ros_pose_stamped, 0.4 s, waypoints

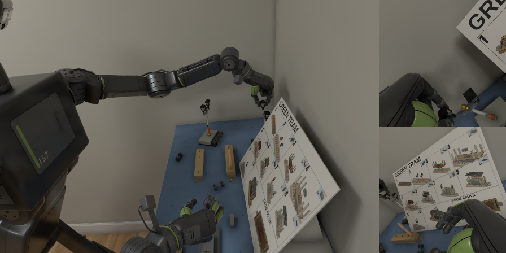R 462 -8 130, -5 94 -35, 100 5 0, 30, tips 15 24 124, 24 69 125, 6 69 126, -10 40 66, -21 39 59. L 661 432 194, 5 18 -98, -100 -4 -6, 4, tips 15 -31 125, 16 -56 126, 7 -44 66, -10 -42 59, -21 -40 54. Base. Camera 571 -480 635, -20 85 -49, 98 14 -14
right_pose: {position: {x: 0.4625, y: -0.0080, z: 0.1301}, orientation: {x: -0.567, y: -0.594, z: -0.393, w: 0.413}}
right_gripper: {position: 0.0301}
right_thumb: {thumb_x: 0.0150, thumb_y: 0.0241, thumb_z: 0.1240}
right_index: {index_x: 0.0241, index_y: 0.0689, index_z: 0.1251}
right_middle: {middle_x: 0.0064, middle_y: 0.0695, middle_z: 0.1255}
right_ring: {ring_x: -0.0100, ring_y: 0.0403, ring_z: 0.0656}
right_little: {little_x: -0.0213, little_y: 0.0387, little_z: 0.0591}
left_pose: {position: {x: 0.6606, y: 0.4315, z: 0.1939}, orientation: {x: -0.719, y: 0.688, z: 0.044, w: 0.085}}
left_gripper: {position: 0.0042}
left_thumb: {thumb_x: 0.0150, thumb_y: -0.0308, thumb_z: 0.1247}
left_index: {index_x: 0.0159, index_y: -0.0559, index_z: 0.1261}
left_middle: {middle_x: 0.0068, middle_y: -0.0440, middle_z: 0.0659}
left_ring: {ring_x: -0.0097, ring_y: -0.0417, ring_z: 0.0588}
left_little: {little_x: -0.0215, little_y: -0.0404, little_z: 0.0536}
base: {forward: 0.0000, left: 0.0000, turn_left: 0.000}

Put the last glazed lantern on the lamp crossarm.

right_pose: {position: {x: 0.4620, y: -0.0077, z: 0.1304}, orientation: {x: -0.567, y: -0.594, z: -0.393, w: 0.413}}
right_gripper: {position: 0.0303}
right_thumb: {thumb_x: 0.0150, thumb_y: 0.0242, thumb_z: 0.1240}
right_index: {index_x: 0.0239, index_y: 0.0685, index_z: 0.1251}
right_middle: {middle_x: 0.0063, middle_y: 0.0694, middle_z: 0.1256}
right_ring: {ring_x: -0.0100, ring_y: 0.0401, ring_z: 0.0653}
right_little: {little_x: -0.0209, little_y: 0.0388, little_z: 0.0591}
left_pose: {position: {x: 0.6650, y: 0.4346, z: 0.1924}, orientation: {x: -0.721, y: 0.686, z: 0.042, w: 0.089}}
left_gripper: {position: 0.0000}
left_thumb: {thumb_x: 0.0160, thumb_y: -0.0391, thumb_z: 0.1223}
left_index: {index_x: 0.0170, index_y: -0.0481, index_z: 0.1237}
left_middle: {middle_x: 0.0067, middle_y: -0.0439, middle_z: 0.0665}
left_ring: {ring_x: -0.0098, ring_y: -0.0419, ring_z: 0.0585}
left_little: {little_x: -0.0209, little_y: -0.0404, little_z: 0.0542}
